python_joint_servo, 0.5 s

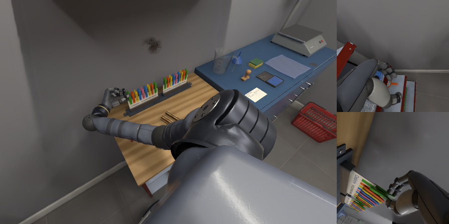R joints 28 10 -25 70 -68 -97 -1, 551 -395 149, -40 -91 -5, 91 -40 -1, 10, tips 16 34 124, 24 59 125, 6 58 125, -10 43 56, -22 42 51. L joints 53 67 -55 111 49 -71 53, 551 350 211, 0 0 -100, -98 -19 0, 36, tips 15 -21 124, 24 -72 125, 6 -73 125, -10 -40 66, -21 -39 60. Torso joints 809. Base. Head -58 52. Camera 90 -64 663, 33 -53 -79, -85 -53 0
right.servo_j([0.490, 0.174, -0.442, 1.225, -1.184, -1.688, -0.019])
right.gripper.move(0.010)
right.move_thumb(0.016, 0.034, 0.124)
right.move_index(0.024, 0.059, 0.125)
right.move_middle(0.006, 0.058, 0.125)
right.move_ring(-0.010, 0.043, 0.056)
right.move_little(-0.022, 0.042, 0.051)
left.servo_j([0.928, 1.173, -0.959, 1.932, 0.848, -1.246, 0.931])
left.gripper.move(0.036)
left.move_thumb(0.015, -0.021, 0.124)
left.move_index(0.024, -0.072, 0.125)
left.move_middle(0.006, -0.073, 0.125)
left.move_ring(-0.010, -0.040, 0.066)
left.move_little(-0.021, -0.039, 0.060)
torso.move(0.809)
base.move(0.000, 0.000, 0.000)
head.move(-1.015, 0.903)

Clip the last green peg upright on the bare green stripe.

right.servo_j([0.490, 0.167, -0.444, 1.188, -1.187, -1.679, 0.016])
right.gripper.move(0.000)
right.move_thumb(0.019, 0.053, 0.117)
right.move_index(0.022, 0.048, 0.121)
right.move_middle(0.006, 0.050, 0.121)
right.move_ring(-0.011, 0.043, 0.055)
right.move_little(-0.021, 0.041, 0.051)
left.move_ring(-0.010, -0.041, 0.066)
left.move_little(-0.021, -0.040, 0.060)
